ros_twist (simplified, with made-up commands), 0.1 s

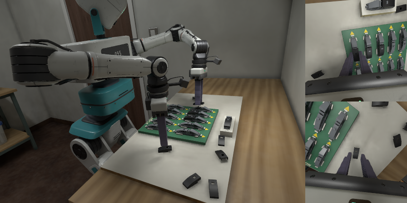R 431 -202 64, 0 0 -100, 39 -92 0, 34. L 482 124 71, -1 -17 -98, -4 -98 17, 20. Base. Camera 667 -684 426, -44 82 -37, 89 43 -12

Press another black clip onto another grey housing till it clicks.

right_twist: {linear: {x: 0.001, y: -0.001, z: -0.058}, angular: {x: 0.00, y: 0.00, z: -0.04}}
right_gripper: {position: 0.034}
left_twist: {linear: {x: -0.048, y: 0.002, z: -0.025}, angular: {x: 0.00, y: 0.00, z: 0.00}}
left_gripper: {position: 0.000}
cmd_vel: {linear: {x: 0.000, y: 0.000}, angular: {z: 0.00}}
